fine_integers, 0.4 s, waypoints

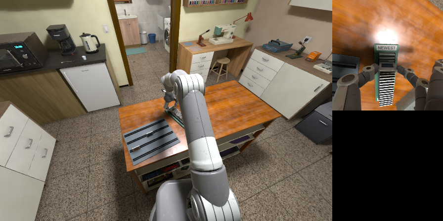R 759 49 84, 8 -14 -99, 57 -81 16, 45, tips 0 -35 176, 30 122 159, 0 34 178, -30 126 155. Camera 20 152 832, 68 -5 -73, -7 -100 0
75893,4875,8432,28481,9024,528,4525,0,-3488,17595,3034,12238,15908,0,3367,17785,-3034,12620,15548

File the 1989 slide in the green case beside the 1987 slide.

75945,4816,7335,28905,9165,349,3067,0,-2782,17462,3034,12693,15516,0,2314,17526,-3034,12557,15605
